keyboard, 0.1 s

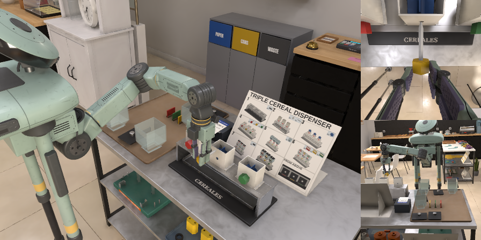R 71 678 815, 1 100 1, 68 -1 -73, 30. Base. Camera 892, 0 54 84, 100 0 0

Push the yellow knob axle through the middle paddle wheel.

> a1 f12 x9
